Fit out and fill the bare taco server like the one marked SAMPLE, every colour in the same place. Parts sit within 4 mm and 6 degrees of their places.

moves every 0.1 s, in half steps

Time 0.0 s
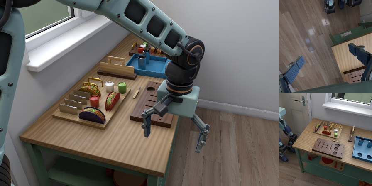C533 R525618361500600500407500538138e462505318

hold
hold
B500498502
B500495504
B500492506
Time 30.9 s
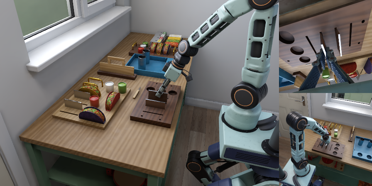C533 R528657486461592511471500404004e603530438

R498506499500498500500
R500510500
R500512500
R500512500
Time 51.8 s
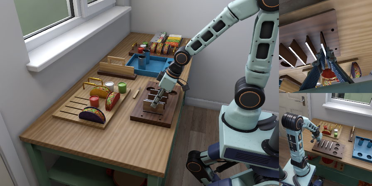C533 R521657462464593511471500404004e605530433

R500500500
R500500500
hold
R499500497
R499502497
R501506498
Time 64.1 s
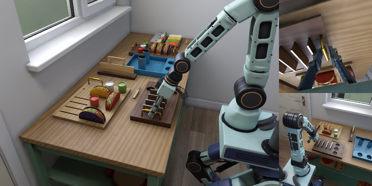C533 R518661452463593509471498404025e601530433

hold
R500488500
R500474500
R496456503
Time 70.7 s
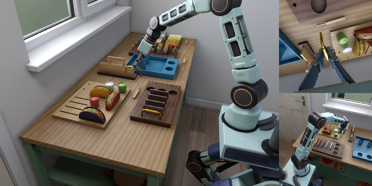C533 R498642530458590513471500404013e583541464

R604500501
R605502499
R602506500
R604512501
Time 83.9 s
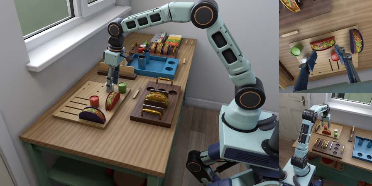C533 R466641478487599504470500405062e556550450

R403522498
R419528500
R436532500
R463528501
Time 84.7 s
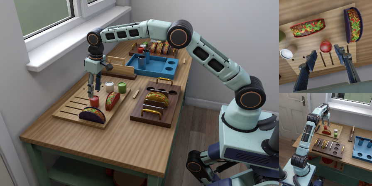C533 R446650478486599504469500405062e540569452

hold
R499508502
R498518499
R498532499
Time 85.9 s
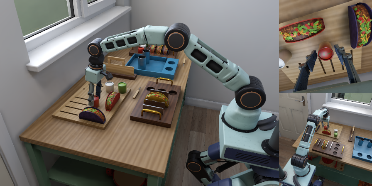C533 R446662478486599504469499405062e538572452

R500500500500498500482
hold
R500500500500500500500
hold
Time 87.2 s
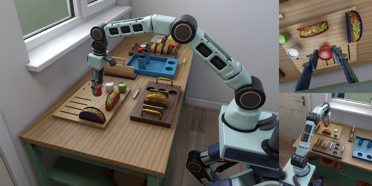C533 R452644481486599504470499405047e543564452

R586464546
R594486550
R595498551
R597506552501498498500
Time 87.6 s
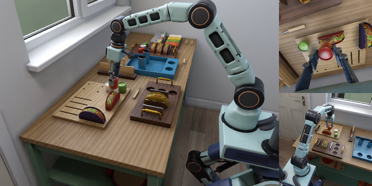C533 R472641492485599504470499405047e558551455

R597512552
R597516552
R595516551
R594518550
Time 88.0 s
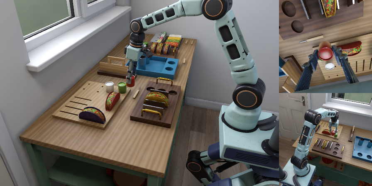C533 R493644504485599504470500404047e571543457

R592520549498498499500
R592522549
R590526548
R578532541501500498500
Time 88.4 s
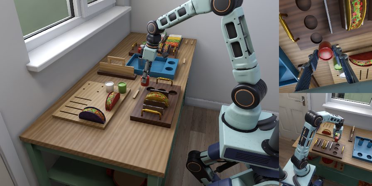C533 R513650514485599503471499404047e580540459

R562540533
R539538521
R517530507
R504518500
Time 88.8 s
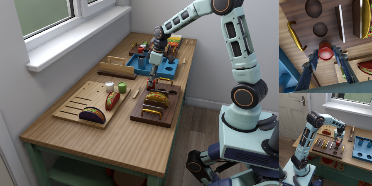C533 R520658518486599504471499404047e581541462

hold
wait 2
R499500502
hold
R497504501
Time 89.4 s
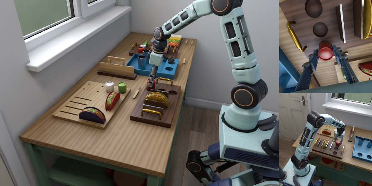C533 R520658518486599504471500404047e581541462

R498508499
R500510500
R500510500
R500510500
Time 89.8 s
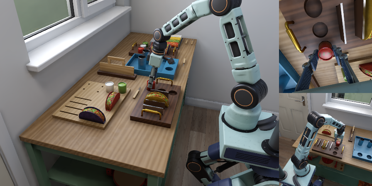C533 R519660518486599504471500404047e580541463

R500512500
R500510500
R500510500
R500510500
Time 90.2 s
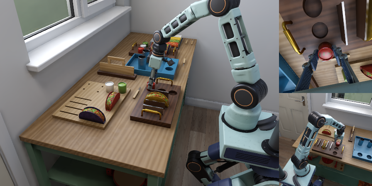C533 R519663518486599504471500404047e579542464

R500508500
R500506500500500500511
hold
hold
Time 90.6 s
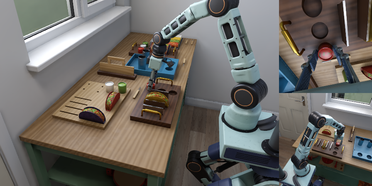C533 R519664518486599504471500404057e579543465

hold
hold
hold
R500490500
R500476500
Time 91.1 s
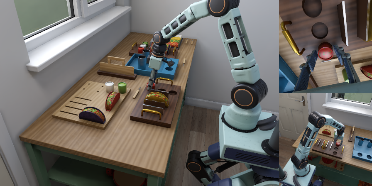C533 R519662518486599504471500404058e579542464

R494454499
R484440500
R460432499
R434436496500500500504
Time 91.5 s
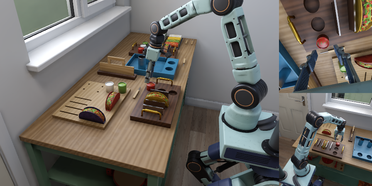C533 R513649518486599504471500404058e580540461

R415454493
R406470493500502500500
R404486494
R401494495
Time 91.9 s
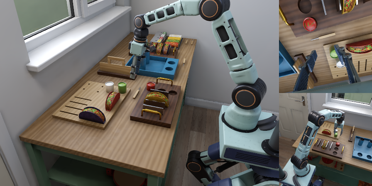C533 R493643516487599504470500404062e571546463

R399500494
R397504493
R402508493501502503500
R410512495
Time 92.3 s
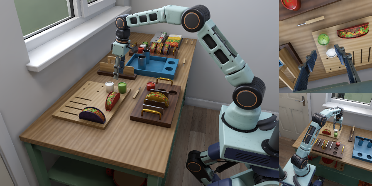C533 R471644514486599504470499405062e556558466

R427518497
R445524498
R469524499
R485518499
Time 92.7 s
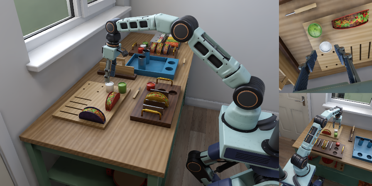C533 R461649514486599504470500405062e547568468

R496510500
hold
hold
hold
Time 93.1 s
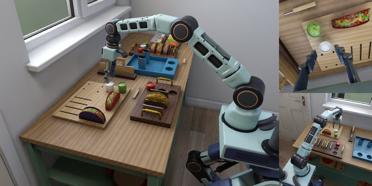C533 R461650514486599504470499405062e547569468

R500508500
R500516500
R500530500
R497540501
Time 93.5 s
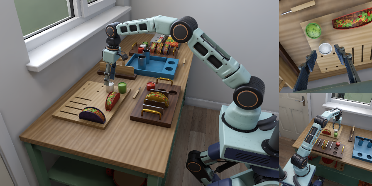C533 R461655514486599504470499405062e546569468

R499542502
R500536500
R501524498
R500514500
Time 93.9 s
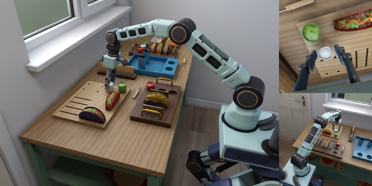C533 R461661514486599504470499405062e545571469

R500506500
hold
hold
R500498500500500500481
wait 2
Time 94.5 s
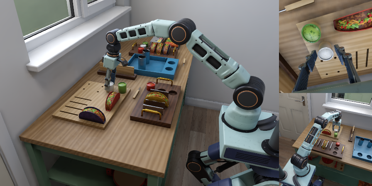C533 R461662514486599504470499405062e545571469

hold
hold
hold
hold
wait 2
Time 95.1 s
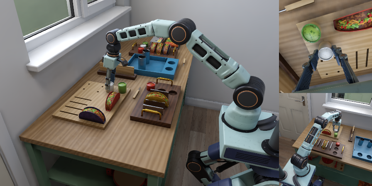C533 R461662514486599504470499405047e545571469

R500490500
R500476500
R502452501
R509434500
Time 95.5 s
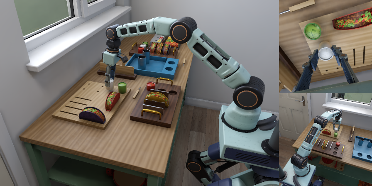C533 R461654514485599504470499405047e546570469

R532428499
R557430499
R581448500
R596468499
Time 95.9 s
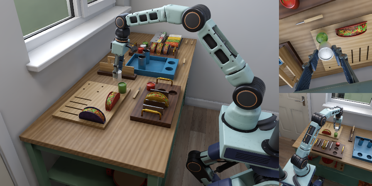C533 R475642514485599504470500405047e556557465

R600486499499498497500
R603496498
R601504497
R603508498
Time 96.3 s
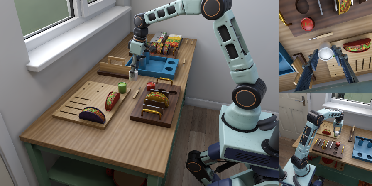C533 R497642514485599504470500404047e572544461

R600510499
R600510499
R601514497499498497500
R601518497
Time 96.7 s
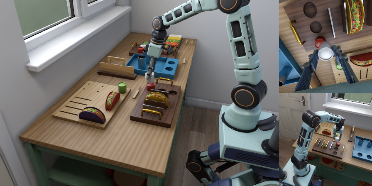C533 R520645514486599504471500404047e584537456

R593526500
R580534499
R553544499
R526548498
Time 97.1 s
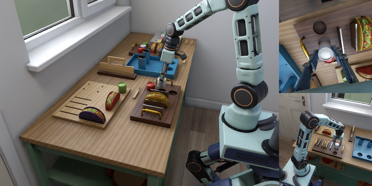C533 R534653513486599504471500404047e591535454

R509538500
R502526501
R500512500
hold
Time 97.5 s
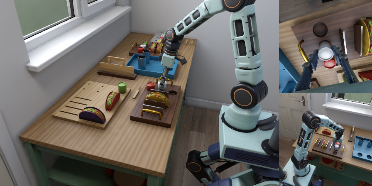C533 R535658514486599504471500404047e589536456

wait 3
R500500500
R500506500
R500510500
R500512500
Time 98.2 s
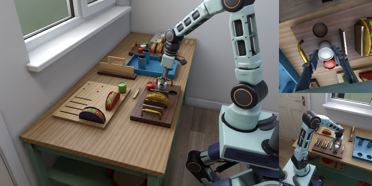C533 R535659513487599504471500404047e589536457

R500510500
R500510500
R500510500
R500510500
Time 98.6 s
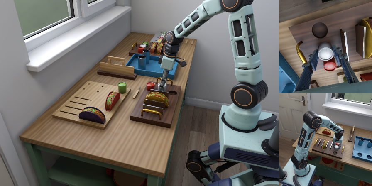C533 R535662513487599504471500404047e588537458

R500510500
R500510500
hold
R500504500500500500511
